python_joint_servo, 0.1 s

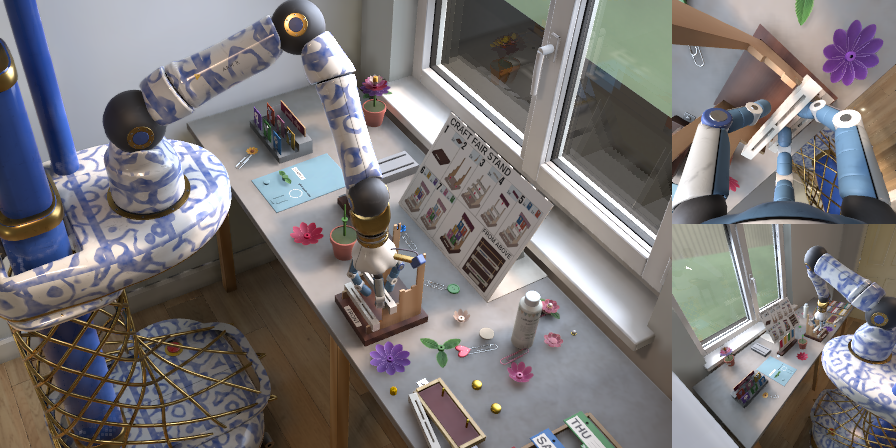R joints 8 60 -41 109 74 35 74, 406 -301 74, 8 -8 -99, -99 -13 -7, 34, tips 0 -25 146, 21 13 146, -21 13 146. Torso joints 501. Base. Camera -213 -1244 1320, 35 64 -69, 88 -48 0
arm.servo_j([0.143, 1.051, -0.719, 1.905, 1.297, 0.608, 1.293])
arm.gripper.move(0.034)
arm.move_thumb(0.000, -0.025, 0.146)
arm.move_index(0.021, 0.013, 0.146)
arm.move_middle(-0.021, 0.013, 0.146)
torso.move(0.501)
base.move(0.000, 0.000, 0.000)

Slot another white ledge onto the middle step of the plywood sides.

arm.servo_j([0.142, 1.049, -0.720, 1.906, 1.295, 0.609, 1.294])
arm.gripper.move(0.036)
arm.move_thumb(0.000, -0.027, 0.147)
arm.move_index(0.023, 0.014, 0.147)
arm.move_middle(-0.023, 0.014, 0.147)
